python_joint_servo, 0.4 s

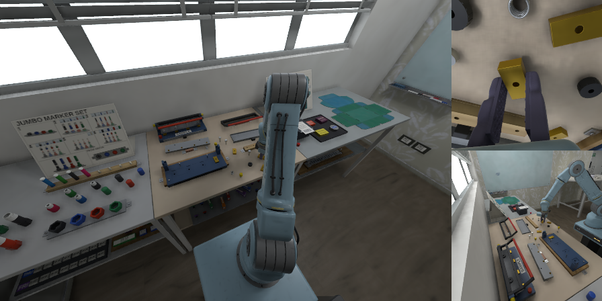R joints 29 38 -5 113 -2 33 -84, 457 -260 31, 1 -1 -100, -59 81 -1, 21. Torso joints 530. Head -23 46. Camera 14 152 669, 64 -28 -72, -40 -92 0
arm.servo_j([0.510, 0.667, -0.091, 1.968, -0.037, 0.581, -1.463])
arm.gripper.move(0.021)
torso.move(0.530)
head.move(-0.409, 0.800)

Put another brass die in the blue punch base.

arm.servo_j([0.388, 0.545, -0.127, 1.983, -0.058, 0.717, -1.333])
arm.gripper.move(0.016)
head.move(-0.408, 0.800)
